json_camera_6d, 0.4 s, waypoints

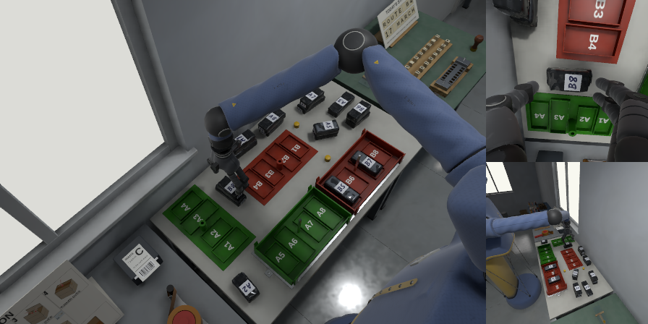R -55 62 1498, 6 53 84, 75 54 -39, 103, tips 0 -64 177, 15 62 178, -15 62 178. Base. Camera 1402, -6 -53 -84
{"arm": {"position": [-0.055, 0.062, 1.498], "rotation": [0.663, -0.652, 0.367, 0.747, 0.540, -0.389], "gripper": 0.103, "thumb": [0.000, -0.064, 0.177], "index": [0.015, 0.062, 0.178], "middle": [-0.015, 0.062, 0.178]}, "base": [0.000, 0.000, 0.000]}

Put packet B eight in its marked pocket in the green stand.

{"arm": {"position": [-0.051, 0.084, 1.524], "rotation": [0.676, -0.641, 0.363, 0.735, 0.550, -0.397], "gripper": 0.103, "thumb": [0.000, -0.064, 0.177], "index": [0.015, 0.062, 0.178], "middle": [-0.015, 0.062, 0.178]}, "base": [0.000, 0.000, 0.000]}
